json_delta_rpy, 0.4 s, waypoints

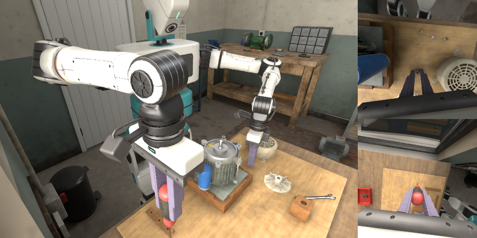R 580 -302 260, 0 0 -100, -98 -17 0, 28. L 449 175 31, 0 0 -100, -40 92 0, 18. Base. Camera 806 -425 597, -72 49 -49, 57 82 -2

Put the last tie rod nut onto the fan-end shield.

{"right": {"position": {"x": -0.1, "y": 0.4, "z": 0.1}, "rotation": {"roll": 0.0, "pitch": 0.1, "yaw": 0.0}, "grip": 0.00}, "left": {"position": {"x": 0.0, "y": 0.0, "z": 7.1}, "grip": 0.07}}
